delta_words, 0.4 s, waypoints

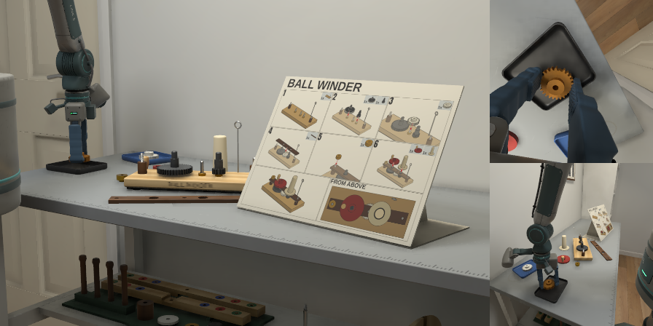R -443 333 2017, 0 100 7, -4 -7 100, 50. Base. Camera 367, 0 18 98, 100 1 0

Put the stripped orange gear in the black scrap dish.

R down 18 tipaway 0 close 10 B500500500
